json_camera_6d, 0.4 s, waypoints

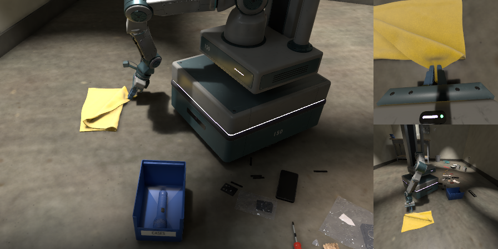R -264 -133 1699, -49 69 53, -8 -64 77, 7. Camera 1000, 3 -77 -63
{"arm": {"position": [-0.264, -0.133, 1.699], "rotation": [-0.866, -0.336, -0.370, -0.079, -0.639, 0.765], "gripper": 0.007}}

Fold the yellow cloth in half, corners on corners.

{"arm": {"position": [-0.268, -0.127, 1.697], "rotation": [-0.867, -0.334, -0.369, -0.084, -0.633, 0.770], "gripper": 0.008}}
